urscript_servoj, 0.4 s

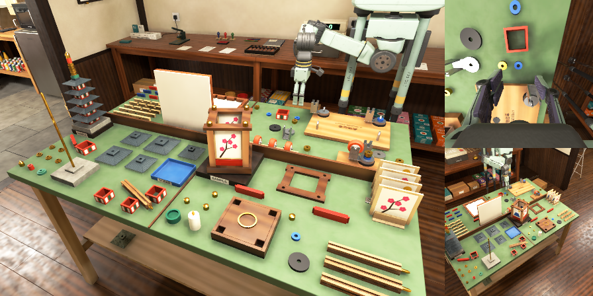R joints 92 108 -82 100 110 -94 100, 607 -309 104, 0 1 -100, -100 0 0, 62. Torso joints 595. Base. Camera 1796 -100 642, -74 -38 -56, -43 90 -5
servoj([1.6047, 1.8866, -1.4293, 1.7468, 1.9176, -1.6493, 1.7490])
rq_move(123)
set_torso([0.595])
set_base([0.000, 0.000, 0.0000])

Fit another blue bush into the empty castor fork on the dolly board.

servoj([1.6014, 1.8563, -1.4612, 1.7595, 1.8736, -1.6181, 1.7452])
